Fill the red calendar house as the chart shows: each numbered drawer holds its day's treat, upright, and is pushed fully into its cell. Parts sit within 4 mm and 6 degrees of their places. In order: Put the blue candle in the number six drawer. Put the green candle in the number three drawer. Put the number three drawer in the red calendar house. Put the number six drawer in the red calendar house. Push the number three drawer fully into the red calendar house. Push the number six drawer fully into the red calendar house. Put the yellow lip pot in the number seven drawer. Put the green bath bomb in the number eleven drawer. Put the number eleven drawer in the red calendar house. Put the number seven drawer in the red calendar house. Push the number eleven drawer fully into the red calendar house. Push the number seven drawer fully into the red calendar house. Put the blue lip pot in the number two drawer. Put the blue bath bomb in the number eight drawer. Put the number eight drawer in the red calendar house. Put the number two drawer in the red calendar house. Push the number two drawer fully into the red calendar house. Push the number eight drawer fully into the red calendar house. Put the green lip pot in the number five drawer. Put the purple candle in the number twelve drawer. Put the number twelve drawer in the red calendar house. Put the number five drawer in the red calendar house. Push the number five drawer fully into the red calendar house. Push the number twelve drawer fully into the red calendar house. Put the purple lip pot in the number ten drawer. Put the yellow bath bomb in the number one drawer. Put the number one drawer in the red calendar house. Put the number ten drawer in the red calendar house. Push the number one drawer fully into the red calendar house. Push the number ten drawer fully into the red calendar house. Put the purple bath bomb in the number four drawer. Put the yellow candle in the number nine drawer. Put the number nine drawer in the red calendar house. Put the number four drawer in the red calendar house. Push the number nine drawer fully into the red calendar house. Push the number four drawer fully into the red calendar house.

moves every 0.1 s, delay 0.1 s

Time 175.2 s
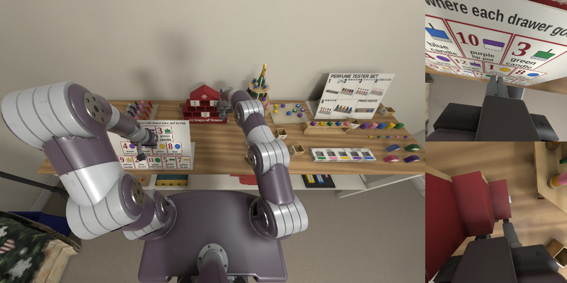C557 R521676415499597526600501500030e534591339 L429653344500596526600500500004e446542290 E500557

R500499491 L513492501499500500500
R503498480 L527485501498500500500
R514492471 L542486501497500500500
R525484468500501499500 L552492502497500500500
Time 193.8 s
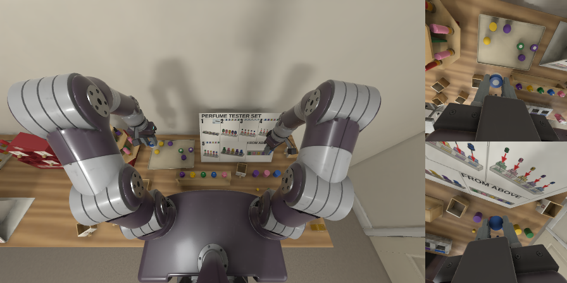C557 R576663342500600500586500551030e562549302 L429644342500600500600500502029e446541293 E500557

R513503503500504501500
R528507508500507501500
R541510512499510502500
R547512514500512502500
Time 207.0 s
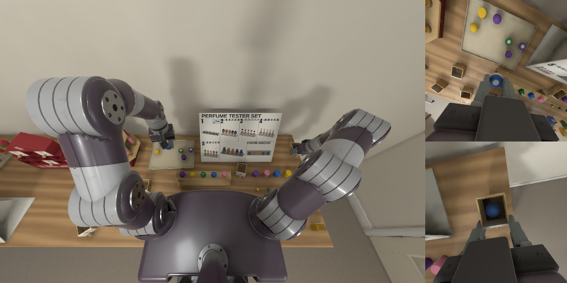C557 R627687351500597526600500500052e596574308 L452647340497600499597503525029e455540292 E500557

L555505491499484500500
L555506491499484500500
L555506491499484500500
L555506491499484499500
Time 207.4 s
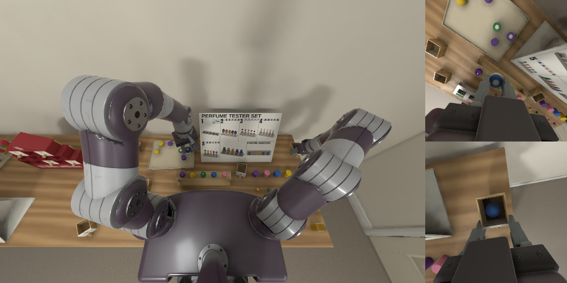C557 R627687351500597526600500500052e596574308 L475649337496600497589505546029e464541293 E500557

L555505492500484499500
L555505492500484500500
L555505492499484500500
L556506491499484500500
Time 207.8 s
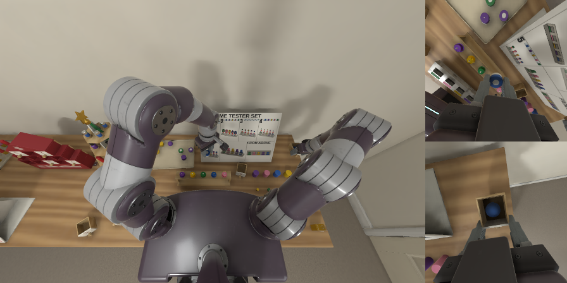C557 R627686351500597526600500500052e596574308 L499652334495600496576506565029e475545295 E500557

L555506492500484499500
L555507492500484500500
L554509492499484500500
L551517492499483500500
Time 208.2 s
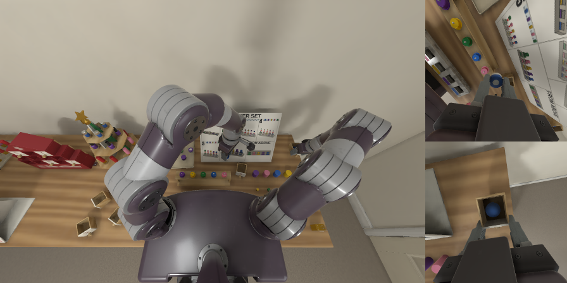C557 R627686351500597526600500500052e596574308 L522655331495600494559508581029e489551298 E500557

L545527493500482500500
L532539495500482499500
L519547496500483499500
L509546498500486499500
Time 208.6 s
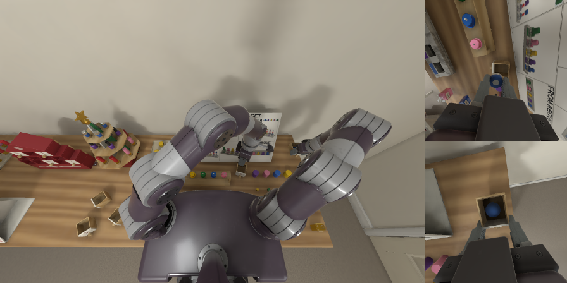C557 R626687351500597526600500500052e596574308 L540666329495600491537510592029e502562301 E500557

L503538499500490499500
L499523499500494499500
L499508499
hold
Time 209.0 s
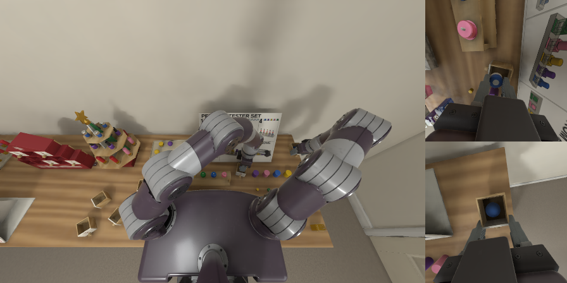C557 R626687351500597526600500500052e596574308 L543682328497599490522511597029e507573304 E500557

hold
hold
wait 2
L498499499
L497499500
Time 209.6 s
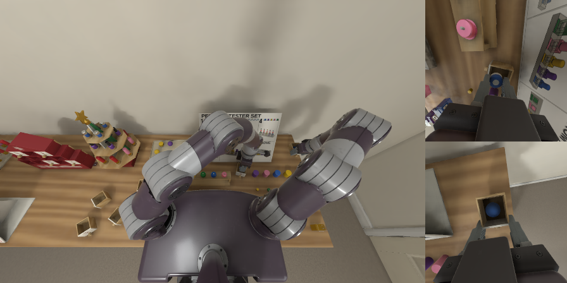C557 R626687351500597526600500500052e596574308 L543682328498599490522510597029e507573305 E500557

hold
hold
hold
L500504501500501500500
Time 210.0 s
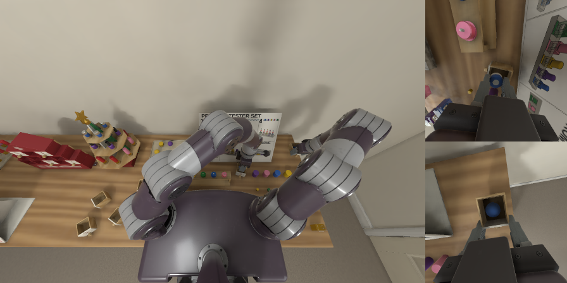C557 R626687351500597526600500500052e596574308 L542682328498599490522510597029e507573305 E500557

L500508503
L499511503
L499510501
L499507500
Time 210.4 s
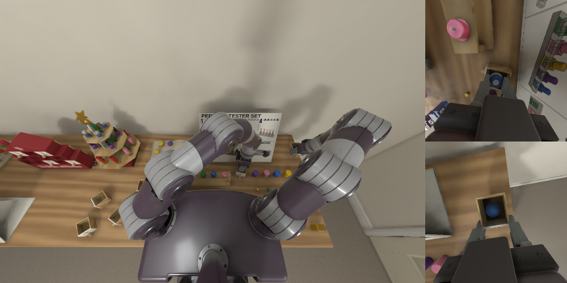C557 R626687351500597526600500500052e596574308 L542685329497599490523511597029e508576306 E500557

hold
L500500501
L500499502
hold
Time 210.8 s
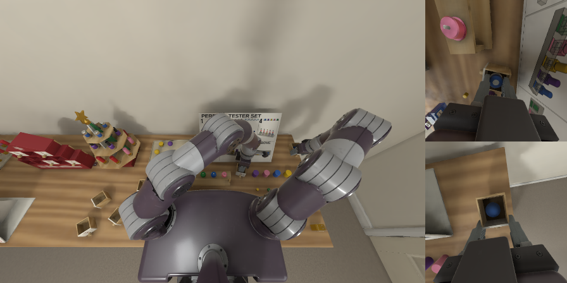C557 R626686351500597526600500500052e596574308 L543687330498599490523510597029e509577307 E500557

hold
L499501500501500500500
L499503499502500499500
L500504499502500499500
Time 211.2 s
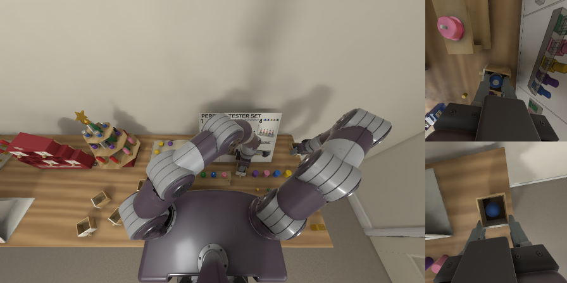C557 R626687351500597526600500500052e596574308 L543688331497600491523510597029e509578307 E500557

L500503499502500499500
L499502499
hold
hold
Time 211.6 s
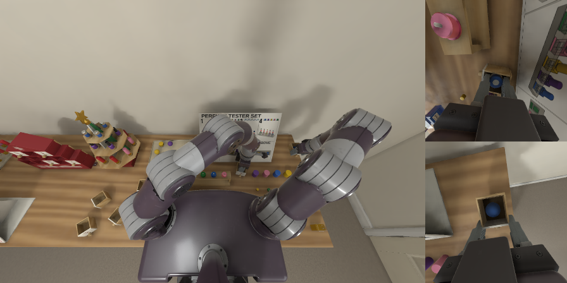C557 R626687351500597526600500500052e596574308 L543689331499600493523507597029e509578307 E500557

L497503499505501499500
L496507499508501499500
L497505498506500499500
L499501499503500499515
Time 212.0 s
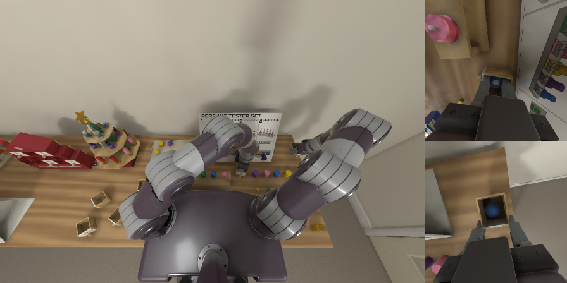C557 R626687351500597526600500500052e596574308 L542691330499600499524501597029e509578305 E500557

L500499500501500500512
L499500499
hold
L499499499
hold
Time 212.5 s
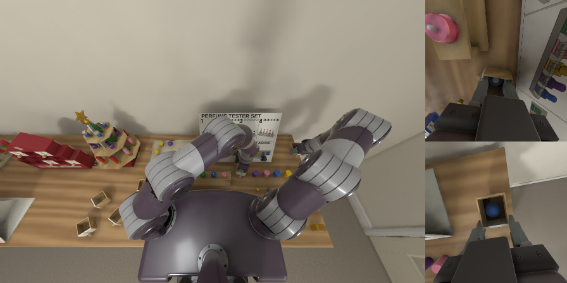C557 R626687351500597526600500500052e596574308 L542691330499600500524500597034e510578305 E500557

L499498499500499500500
L499494498500495500500
L500491496500490500500
L500494495500485500500
L500499494500483500500
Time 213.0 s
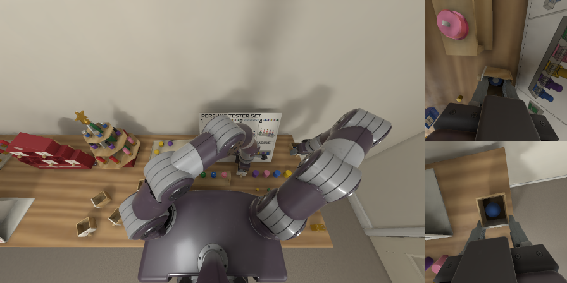C557 R626687351500597526600500500052e596574308 L542689330499600500514500599034e509576304 E500557

L499504496501488500500
L499506498
L499505499
L499501499500500499494
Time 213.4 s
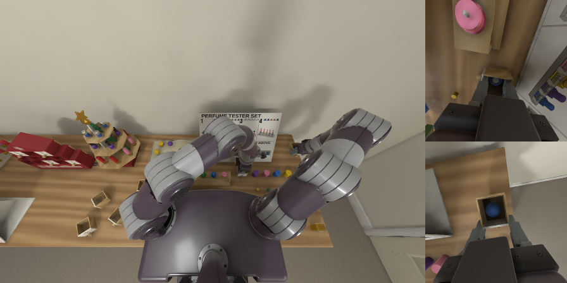C557 R626687351500597526600500500052e596574308 L542691329499600501500499600034e510577304 E500557

hold
L499498500
L499496500
L499494499
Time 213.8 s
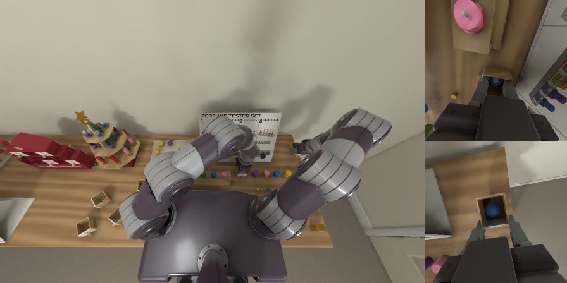C557 R626687351500597526600500500052e596574308 L542691329500600501500499600032e510577304 E500557

L499494499
L499491499
L499484499
L499478499
